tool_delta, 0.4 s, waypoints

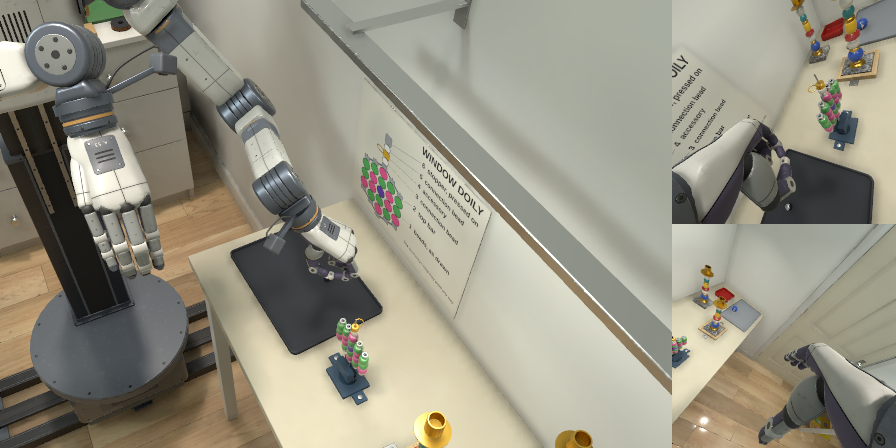R -215 601 522, 0 100 0, 47 0 -88, 96, tips 15 -12 123, 21 106 124, 4 106 125, -13 107 122, -28 104 102. L 45 939 717, 0 100 1, -98 0 21, 2, tips 18 -34 106, 19 -58 108, 7 -45 63, -10 -43 56, -22 -42 51. Camera 1095, 4 74 67, 100 -6 0

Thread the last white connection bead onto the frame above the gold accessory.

R500500500 L587449449500500507498t500495498i501506497m500500500r500500500l501501501
